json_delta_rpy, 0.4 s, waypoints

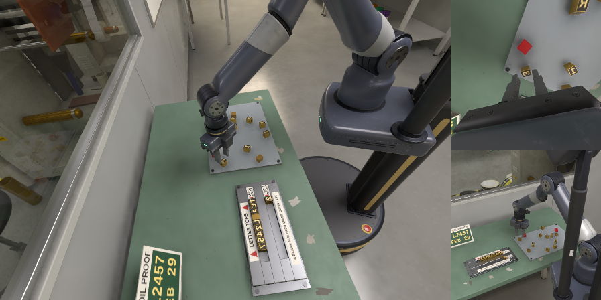R 475 323 49, -1 0 -100, -41 -91 0, 29. Base. Camera 280 733 594, 27 -60 -75, -95 -30 -10

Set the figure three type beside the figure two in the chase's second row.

{"arm": {"position": {"x": 3.4, "y": -1.4, "z": -3.9}, "rotation": {"roll": -0.3, "pitch": 0.0, "yaw": 0.9}}, "base": {"forward": 0.0, "left": -0.1, "turn_left": 0.0}}
